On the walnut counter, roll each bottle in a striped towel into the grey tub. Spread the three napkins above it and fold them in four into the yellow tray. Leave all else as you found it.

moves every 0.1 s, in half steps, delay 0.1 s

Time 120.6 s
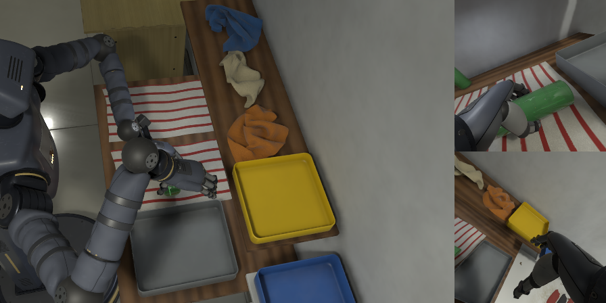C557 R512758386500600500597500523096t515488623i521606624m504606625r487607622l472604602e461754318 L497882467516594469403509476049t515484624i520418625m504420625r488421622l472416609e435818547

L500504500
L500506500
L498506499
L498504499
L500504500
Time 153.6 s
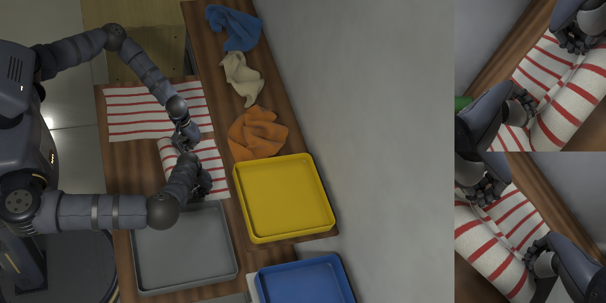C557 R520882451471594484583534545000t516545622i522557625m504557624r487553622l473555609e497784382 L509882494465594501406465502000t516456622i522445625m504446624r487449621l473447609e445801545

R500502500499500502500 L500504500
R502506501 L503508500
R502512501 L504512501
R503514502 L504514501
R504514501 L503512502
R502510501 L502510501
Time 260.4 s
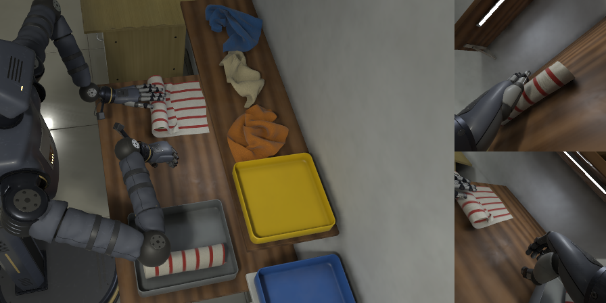C557 R492853460508600505583491555026t515526624i521567625m504567625r488568622l473570609e493809366 L470886536551585511416552482027t556396574i527357597m504350606r482355597l460377585e388801569

hold
L500500500
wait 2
L500502500
L500506500
L500508500
L500508500
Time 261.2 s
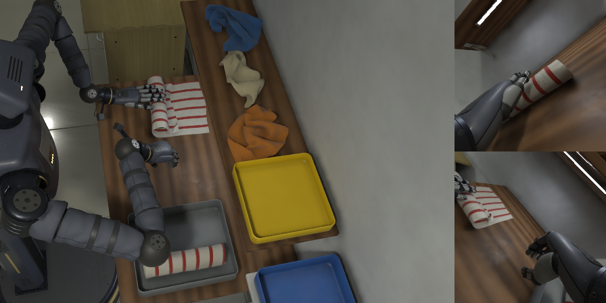C557 R492853460508600505583491555026t515526624i521567625m504567625r488568622l473570609e493809366 L470887536551585511416552482027t556396574i527357597m504350606r482355597l460377585e388801569

L500508500
L501508498
L500508500
L500508500
L503508500
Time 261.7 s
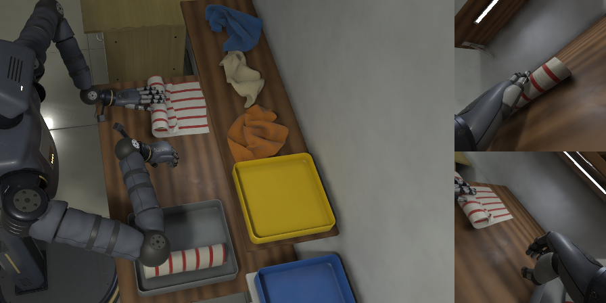C557 R492853460508600505583491555026t515526624i521567625m504567625r488568622l473570609e493809366 L470889536551585511416552482027t556396574i527357597m504350606r482355597l460377585e389803568

L509508502
L513508502m500501500
L515508503m500500499
L515510503m500497496
L518508503m500497495
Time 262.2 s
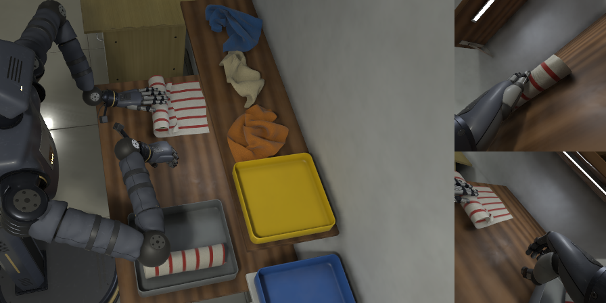C557 R492853460508600505583491555026t515526624i521567625m504567625r488568622l473570609e493809366 L473891537551585512417553483028t556396574i527357597m504349605r482355597l460377585e392804568

L519506504m500497495
L519504504m500496494
L521506505m500497494
L522506507m500497493
R502500501 L524506505t500501502m500498496l500501502
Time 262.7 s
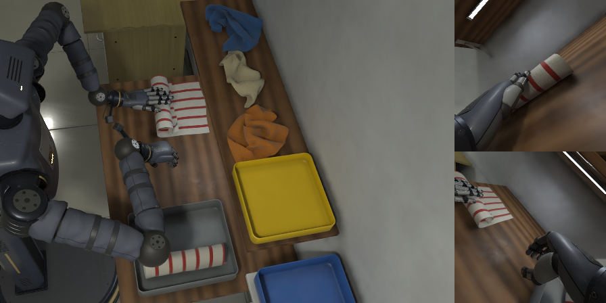C557 R492853460508600505583491555026t515526624i521567625m504567625r488568622l473570609e493809366 L478892538552585511417553483028t556395572i527357597m504346602r482355597l460377584e395805567

L524506505m500501500
L525508506t500502503m500501503
L526508509t501503503
L527508507t500502504l499500500
L528510509m500501501l500500499
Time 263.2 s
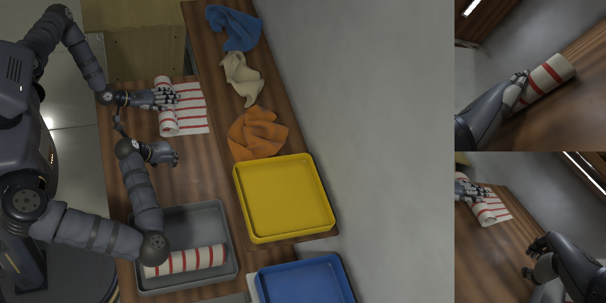C557 R492853460508600505583491555026t515526624i521567625m504567625r488568622l473570609e494809366 L484891539552585511417553482029t556395571i527357597m504345601r482355597l460377586e398806567

L528510509t499502505
L527510510t500503505
L528510509t501503505
L528512509t501504505
L528512509t501504505
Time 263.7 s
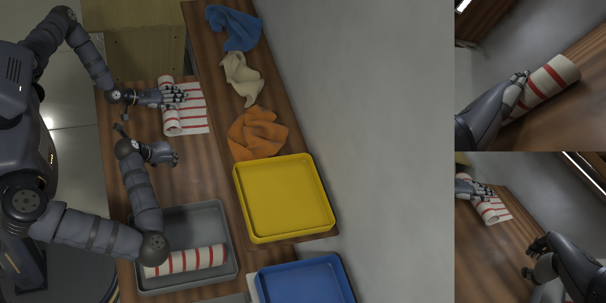C557 R492853460508600505583491555026t515526624i521567625m504567625r488568622l473570609e494809366 L493890541552585510417553482028t556395573i527357597m504346602r482355597l460377585e402807566

L528512509t500503505
L527512510502500504500t498502505
L527512510
L527512510t499503504
L528512509
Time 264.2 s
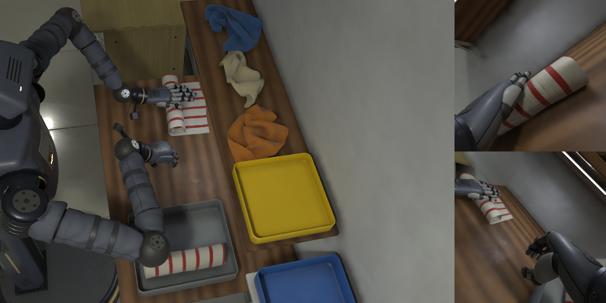C557 R492853460508600505583491555026t515526624i521567625m504567625r488568622l473570609e494809366 L500890542552585510417553482030t555396575i527357597m504346602r482355597l460377585e406808565

L528512509
L528512506t503502502
L526510505t504503502
L525510506t502500500
L527510507t500499499
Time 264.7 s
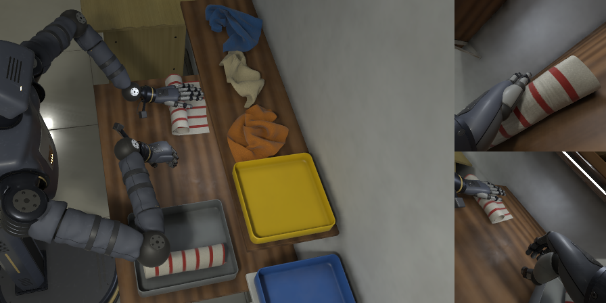C557 R492853460508600505583491555026t515526624i521567625m504567625r488568622l473570609e494809366 L508889544551585510416552482032t556399578i527357597m504346602r482355597l460377585e410809564

L527512507t499498498
L526512509t499498498
L524510511
L523508509t500499498
L522508507t501500499
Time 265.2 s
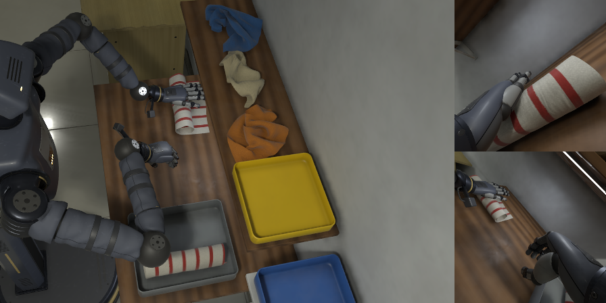C557 R492853460508600505583491555026t515526624i521567625m504567625r488568622l473570609e494809366 L515889545550586511416552482030t556397575i527357597m504346602r482355597l460377585e414810562

L522508507t500500499
L522508507
L521508505
L519510504
L518510503
